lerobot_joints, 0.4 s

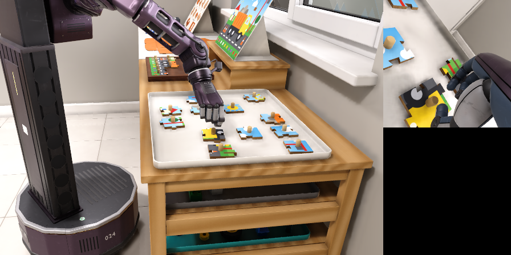R joints 60 116 -103 90 59 -51 104, 113 -689 782, 0 1 -100, -29 -96 -1, 12, tips 14 22 91, 14 57 92, 5 36 62, -9 34 55, -18 33 50. Torso joints 557. Base. Camera -492 -1240 1161, 63 65 -43, 73 -69 2
{"j1.pos": 60.2, "j2.pos": 116.1, "j3.pos": -102.5, "j4.pos": 89.6, "j5.pos": 58.7, "j6.pos": -50.5, "j7.pos": 104.2, "grip.pos": 15, "thumb_x.pos": 14.3, "thumb_y.pos": 22.1, "thumb_z.pos": 90.5, "index_x.pos": 14.2, "index_y.pos": 57.2, "index_z.pos": 91.6, "middle_x.pos": 5.1, "middle_y.pos": 36.3, "middle_z.pos": 62.2, "ring_x.pos": -8.6, "ring_y.pos": 33.5, "ring_z.pos": 55.5, "little_x.pos": -18.3, "little_y.pos": 32.9, "little_z.pos": 50.1, "t1.pos": 557.5, "forward.pos": 0.0, "left.pos": 0.0, "turn_left.pos": 0.0}

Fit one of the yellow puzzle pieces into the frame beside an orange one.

{"j1.pos": 60.3, "j2.pos": 115.4, "j3.pos": -103.2, "j4.pos": 89.0, "j5.pos": 58.2, "j6.pos": -50.4, "j7.pos": 105.2, "grip.pos": 15, "thumb_x.pos": 14.2, "thumb_y.pos": 21.3, "thumb_z.pos": 90.3, "index_x.pos": 13.9, "index_y.pos": 57.8, "index_z.pos": 91.5, "middle_x.pos": 5.1, "middle_y.pos": 36.5, "middle_z.pos": 61.7, "ring_x.pos": -8.7, "ring_y.pos": 33.5, "ring_z.pos": 55.4, "little_x.pos": -18.1, "little_y.pos": 32.8, "little_z.pos": 50.2, "t1.pos": 557.5, "forward.pos": -0.1, "left.pos": -0.1, "turn_left.pos": 0.0}
